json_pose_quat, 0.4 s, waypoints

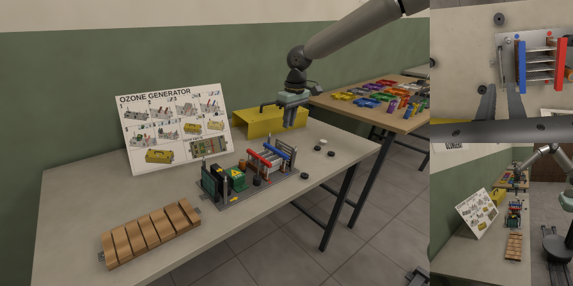R 598 117 173, 0 0 -100, -2 100 0, 15. Base. Camera 126 709 511, 74 -44 -51, -52 -85 -1
{"arm": {"position": [0.598, 0.117, 0.173], "rotation": [0.002, 0.009, -1.000, 0.000], "gripper": 0.015}, "base": [0.000, 0.000, 0.000]}

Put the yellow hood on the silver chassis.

{"arm": {"position": [0.618, 0.100, 0.186], "rotation": [-0.002, 0.074, -0.997, 0.024], "gripper": 0.021}}
